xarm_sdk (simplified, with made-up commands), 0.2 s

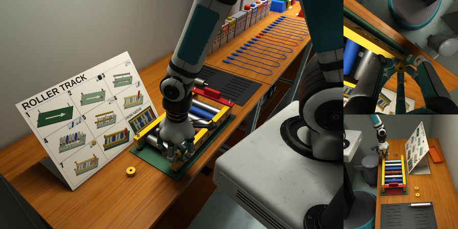R 353 150 81, 0 0 -100, 12 99 0, 23, tips 0 -19 146, 19 -6 147, 11 16 146, -11 15 146, -19 -5 147. Base. Camera -41 501 662, 60 -50 -63, -65 -76 -1
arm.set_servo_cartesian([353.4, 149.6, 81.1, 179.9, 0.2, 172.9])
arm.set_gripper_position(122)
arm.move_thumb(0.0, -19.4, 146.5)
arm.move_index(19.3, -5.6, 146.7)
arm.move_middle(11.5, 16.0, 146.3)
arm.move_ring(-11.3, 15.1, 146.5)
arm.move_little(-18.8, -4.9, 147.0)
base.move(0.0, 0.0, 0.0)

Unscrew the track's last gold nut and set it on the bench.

arm.set_servo_cartesian([351.7, 149.0, 81.2, 179.9, 0.1, 199.9])
arm.set_gripper_position(42)
arm.move_thumb(0.0, -8.2, 140.6)
arm.move_index(2.6, -4.2, 137.8)
arm.move_middle(3.0, 3.1, 138.1)
arm.move_ring(-0.3, 3.1, 137.5)
arm.move_little(-1.8, -1.4, 138.1)
